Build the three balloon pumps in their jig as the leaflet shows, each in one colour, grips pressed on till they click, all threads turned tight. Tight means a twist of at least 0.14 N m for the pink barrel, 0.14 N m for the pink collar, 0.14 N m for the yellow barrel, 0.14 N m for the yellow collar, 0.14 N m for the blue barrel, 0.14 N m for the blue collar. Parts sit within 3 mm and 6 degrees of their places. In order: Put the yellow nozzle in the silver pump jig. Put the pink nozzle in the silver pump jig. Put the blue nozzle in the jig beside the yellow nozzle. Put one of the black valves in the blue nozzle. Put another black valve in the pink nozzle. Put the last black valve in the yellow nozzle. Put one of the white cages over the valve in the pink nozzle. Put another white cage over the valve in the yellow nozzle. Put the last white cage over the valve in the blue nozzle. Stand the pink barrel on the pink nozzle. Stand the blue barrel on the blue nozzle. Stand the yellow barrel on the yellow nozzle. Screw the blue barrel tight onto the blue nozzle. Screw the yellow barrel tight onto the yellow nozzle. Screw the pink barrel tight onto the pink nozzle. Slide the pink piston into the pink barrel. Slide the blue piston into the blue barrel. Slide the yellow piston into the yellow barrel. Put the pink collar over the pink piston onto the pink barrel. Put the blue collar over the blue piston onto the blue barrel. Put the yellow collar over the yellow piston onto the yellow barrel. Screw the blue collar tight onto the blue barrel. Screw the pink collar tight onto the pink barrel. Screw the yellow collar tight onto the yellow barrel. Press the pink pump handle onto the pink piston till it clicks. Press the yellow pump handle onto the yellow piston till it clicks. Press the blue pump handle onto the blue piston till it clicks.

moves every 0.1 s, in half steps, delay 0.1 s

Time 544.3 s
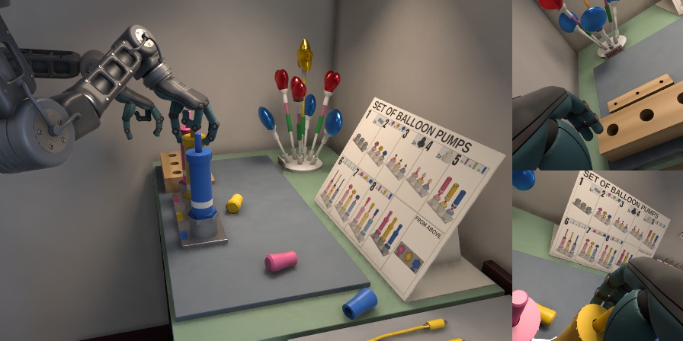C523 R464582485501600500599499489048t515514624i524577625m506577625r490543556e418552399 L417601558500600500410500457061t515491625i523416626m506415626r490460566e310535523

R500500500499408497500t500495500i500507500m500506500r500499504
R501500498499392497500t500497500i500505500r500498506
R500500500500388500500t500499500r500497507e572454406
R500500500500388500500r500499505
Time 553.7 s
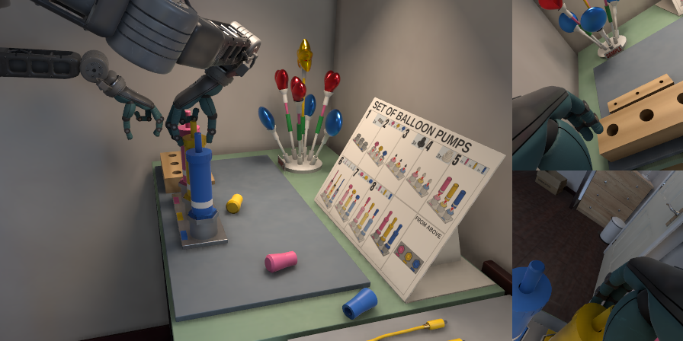C523 R464582485499600500401499486045t515517624i524577625m506577625r490540563e463516411 L417601558500600500410500457061t515491625i523416626m506415626r490460566e309535523

R500500500500574500500
R500500500502596501500r500500497
R500502500502608501500e485526395
R501502498502612501500t502519496r500501497
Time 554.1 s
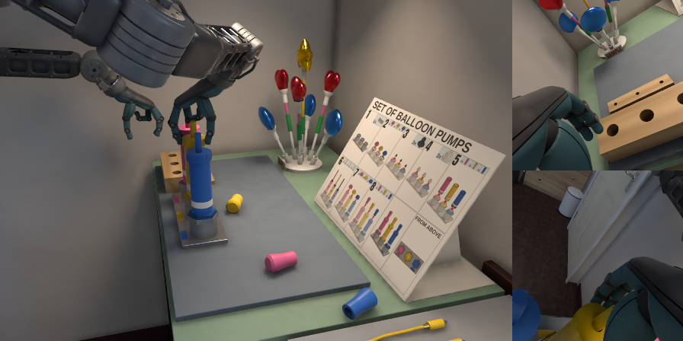C523 R464582485499600500405500531045t515517624i524577626m506577625r490540560e462520399 L417601558500600500410500457061t515491625i523416626m506415626r490460566e310535523

R501502498504612502500
R500502500504610502500
R499502502504606502500r500501499e451536432
R499502502502602501500e440546451
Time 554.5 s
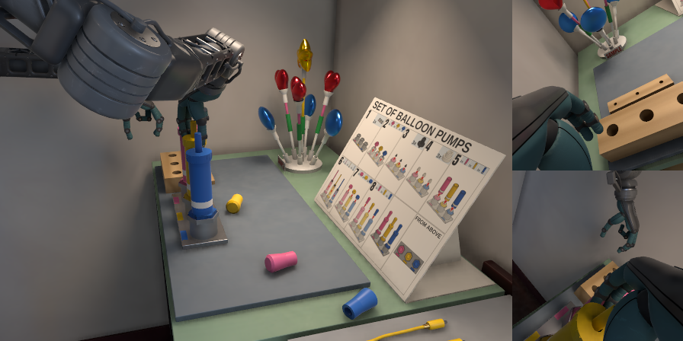C523 R465582485500600500454500589044t515517624i524577626m506577625r490541557e457524379 L417601558500600500410500457061t515491625i523416626m506415626r490460566e309535523

R500502500502600501500
R502500501503600499500r499501499
R502500501503604499500
R499502502503608499500
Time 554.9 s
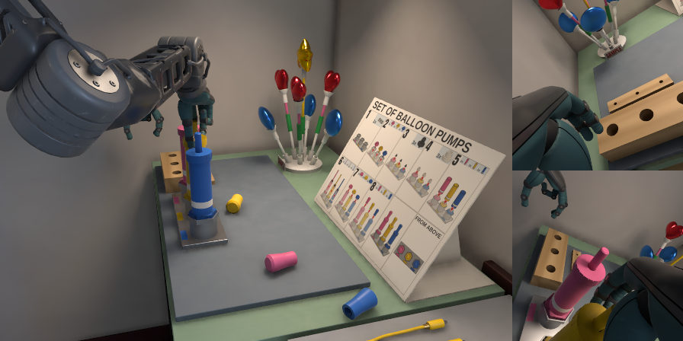C523 R465583485500600500522500598044t515517624i524577626m506576625r490542556e445533372 L417601558500600500410500457061t515491625i523416626m506415626r490460566e310535523

R501502503503612499500
R502500501501612498500t503520497
R502500501500612500500e426548588
R502502501500610500500e448532597
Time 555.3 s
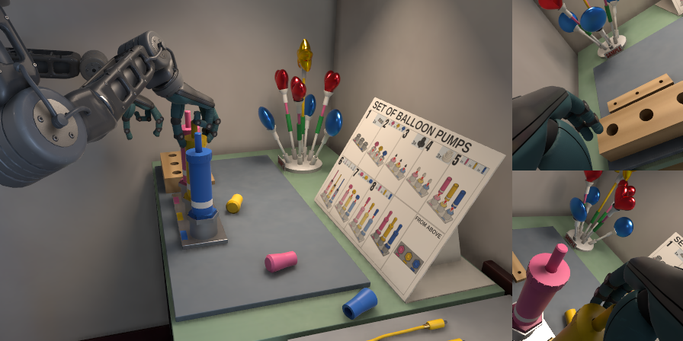C523 R464583485500600501583500556044t515517624i524576626m506576626r489543556e428547381 L417601558500600500410500457061t515491625i523416626m506415626r490460566e310535523

R502502501499600497500
R502500501499582497500e467510582
R500500500498552499500
R501500498498524499500
